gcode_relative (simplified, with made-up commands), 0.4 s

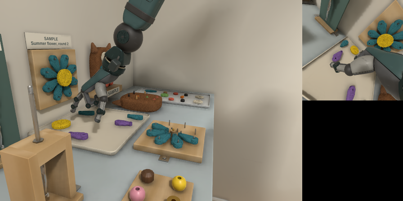R 597 252 55, -11 -5 -99, 91 40 -12, 58, tips 68 20 113, 21 42 63, 4 143 111. Base. Camera 154 565 259, 60 -75 -29, -78 -63 3

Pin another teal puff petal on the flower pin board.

G91 G1 X15.4 Y24.8 Z-17.3 A0.0 B0.1 C1.5 S58.2
